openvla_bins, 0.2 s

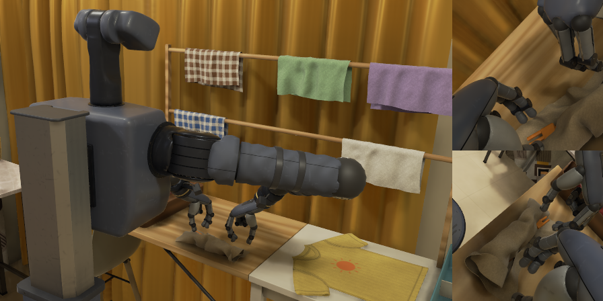R 47 268 1350, -3 96 29, -91 -14 38, 32, tips 15 23 124, 23 70 125, 6 70 125, -10 40 66, -21 39 59. L -83 240 1413, -2 96 27, -72 17 -67, 30, tips 15 -25 124, 23 -69 125, 6 -69 125, -10 -40 66, -22 -39 59. Base. Camera 680, 4 -96 -28

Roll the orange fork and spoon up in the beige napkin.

127 130 129 127 143 133 85 128 128 128 128 128 128 128 128 128 128 128 128 128 128 128 130 130 127 129 126 129 79 128 128 128 128 128 128 128 128 128 128 128 128 128 128 128 128 128 128
